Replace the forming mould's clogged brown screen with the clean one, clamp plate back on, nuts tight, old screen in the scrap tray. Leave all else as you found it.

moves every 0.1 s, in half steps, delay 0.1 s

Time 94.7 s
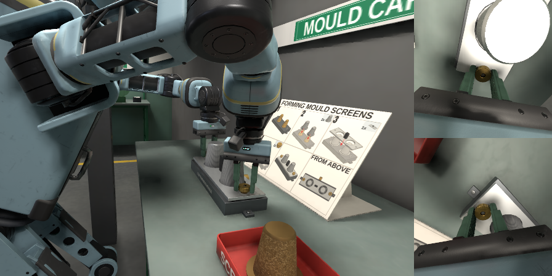C513 R522565395500600499416500554029e501478329 L498566466499600500400499490029e455504530

R500500500502612500500 L502500500502612498500e502490498
R500500500502612500500 L502500500500612500500
R500500502502612500500 L502500500500612500500
R500500502502610500500e500496502 L502500500500610500500e500492500
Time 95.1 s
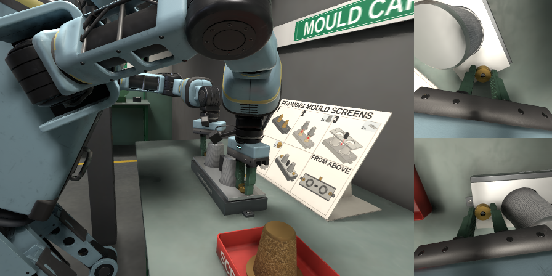C513 R522566395500600499484501599029e501476330 L498566466500600500426500568029e455503530

R500500502502612500500 L502500500500612500500
R500500500502612500500 L502500500502612500500
R500500500502612500500 L502500500502612500500e502492498
R500500500502612500500 L502500500502612500500
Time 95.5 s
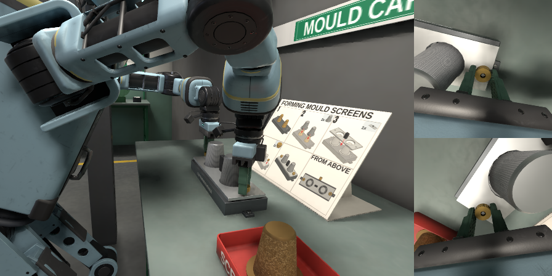C513 R522566395500600499563501578029e501474331 L498566466500600500501500600029e456502530

R500500500502608500500e500498502 L502500500502608500500
R500500502502572500500 L502500500500572500500
R500500500502530500500 L502500500500530498500
hold
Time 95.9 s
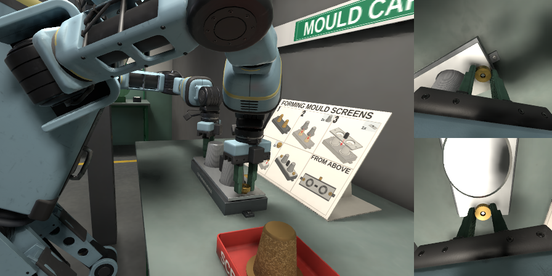C513 R522566395500600500590501544029e501473331 L498566466500600500543500590029e456501530

hold
R500500500500500500510 L502500500500500500510
hold
L500500500
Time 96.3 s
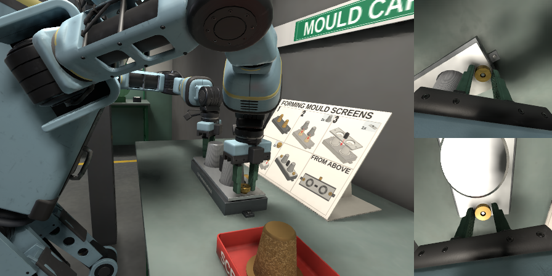C513 R522566395500600499590501544039e501473331 L499566466500600500543501590039e456501530

hold
R500500500500484500500 L500500500500482498500
R500500500500442500500 L500500500500440498500
R500500500500406498500 L500500500500406500500e500500500
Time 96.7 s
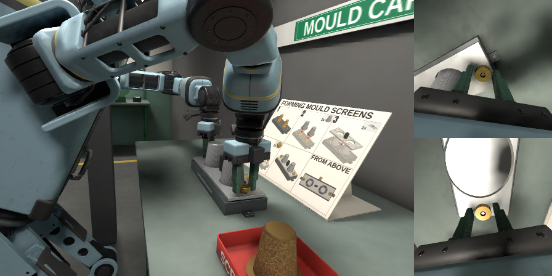C513 R522566395500600500574500568039e501474331 L499566466500600500515500599039e455502530

R500500500500392498500 L500500500500394500500
R500500500500390500500 L500500500500392500500
R502502500500392500500e501514494 L498500500500392500500e500504500
R502502500500392500500 L500500500498390500500
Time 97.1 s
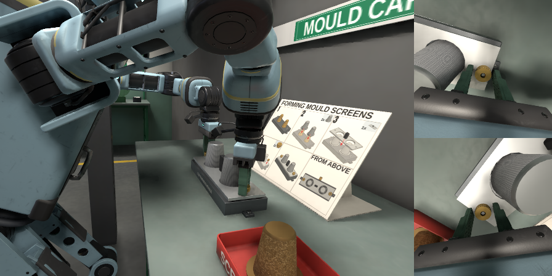C513 R522566395500600500500500600039e501475330 L499566466500600500438500579039e456502530

R500500500500392500500 L500500498498392500500
R500498500500392500500 L500500500500392500500e500502498
R500500500498392500500 L500500500500392500500
R500500500498390500500e501512494 L500500500500390500500
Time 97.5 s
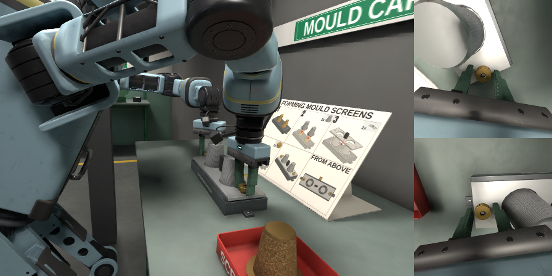C513 R522566395500600500435500576039e501476329 L499566466500600500402500519039e455503530

R498502500500392500500 L500502502500392500500
R500500498500392500500 L500500500500392500500e500504500
R502498500500392498500 L500500498500392500500
R500500502500392498500 L500500500500392500500
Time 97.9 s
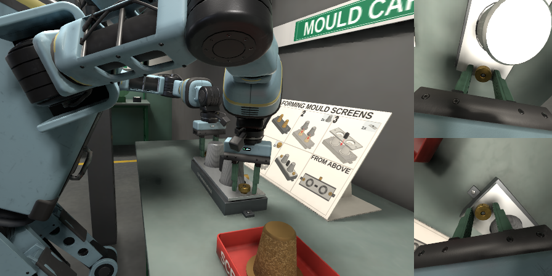C513 R522566395500600500400500504039e501479328 L499566466500600500419500441039e455505530

R500502502500392500500 L500500500498392498500e498506502
R500500500500392500500 L500500500498392498500
R500500500500390500500e500506498 L500500500500390500500
R500500500500390500500 L500500500500390500500
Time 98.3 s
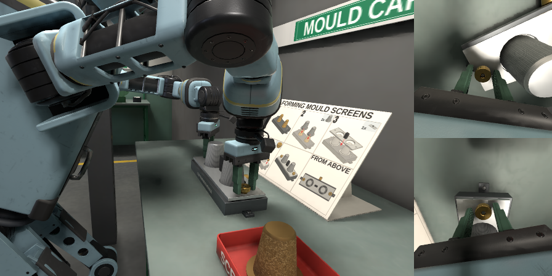C513 R522566395500600500429500430039e501479328 L499566466500600500488500401039e455507530

R500500498500392498500 L500500500500392500500e500506500
R500500500500392498500 L500500500498392500500
R500500500498392500500e501508496 L500500500498392500500
R500498500500410500500 L500500500500410500500
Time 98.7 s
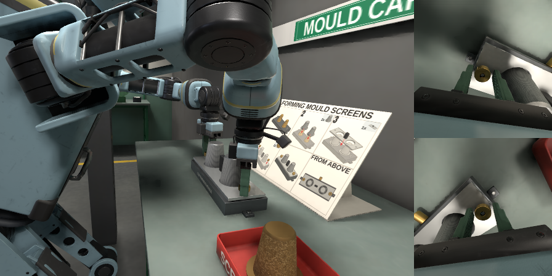C513 R522566395500600500511500401039e501481327 L499566466500600500570500429039e455509530

R500500500500450500500 L500500500500450500500
L500500500500486500500
R500500500
R500500500500500500500 L500500500
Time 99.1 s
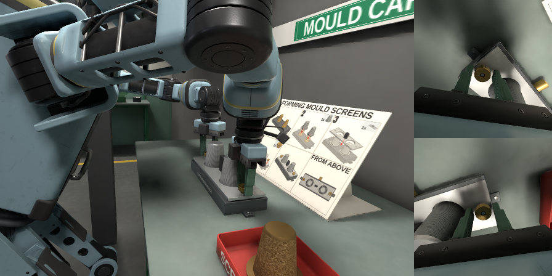C513 R522566395500600500524500403039e501481327 L499566466500600500579500439039e455510530

hold
hold
R500500500500500500461 L500500500500500500461
hold
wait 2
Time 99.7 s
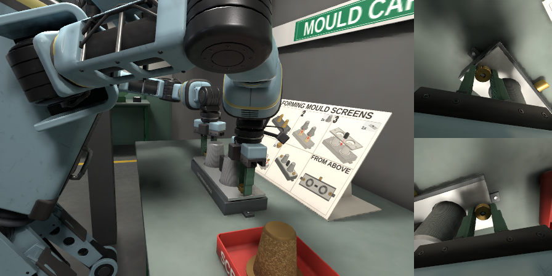C513 R522566395500600500524500403029e501481327 L499566466500600500579500439029e455510530

R500500500500516500500 L500500500500516500500
R500500500500554500500 L500500500500554500500
R500500500500588500500 L500500500500586500500e502488502
R500500500500600500500 L500500500500598500500
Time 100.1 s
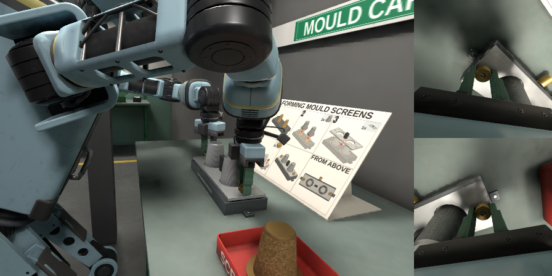C513 R522566395500600500498500400029e501480327 L499566466500600500560500420029e455508530

R500500500500600500500 L500500500500602500500
R500500500500600500500e500500500 L500500500500600500500e500490500
R500500500502600500500 L500500500500600500500
R500500500502602500500 L500500500500602500500
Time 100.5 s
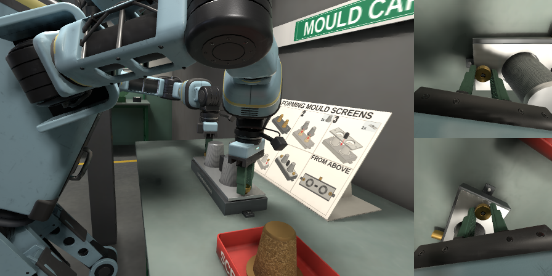C513 R522566395500600500429500429029e501479328 L499566466500600500488500401029e455507530

R500500502500600500500 L500500500502602500500
R500500502500600500500e500498502 L500500500502600500500e502488500
R500500502500600500500 L500500500502600500500
R500500502502602500500 L500500500502602500500
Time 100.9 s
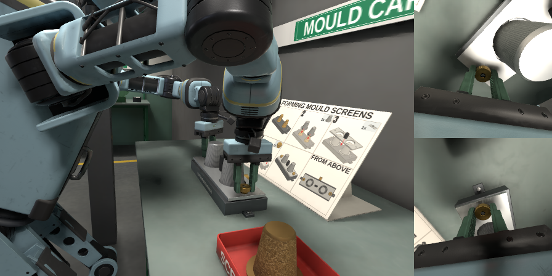C513 R522566395500600500400500497029e501478328 L499566466500600500423500436029e455505530

R500500502502602500500 L500500500502602500500
R500500502500602500500e500498502 L502500500502600500500e502488498
R500500500500600500500 L502500500500600500500
R500500500502602500500 L502500500500602500500
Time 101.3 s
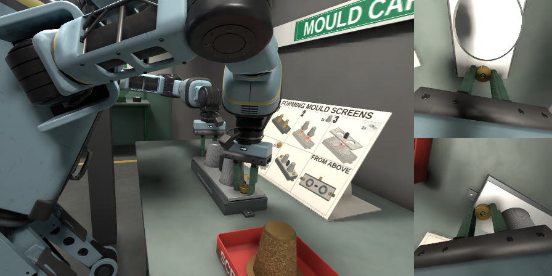C513 R522566395500600500426500567029e501477329 L498566466500600500400500506029e455504530

R500500502502602500500 L502500500500602500500
R500500502502600502500e500498502 L502500500500602500500e502490498
R500500502502602502500 L502500500502602500500
R500500500502602500500 L502500500502600500500
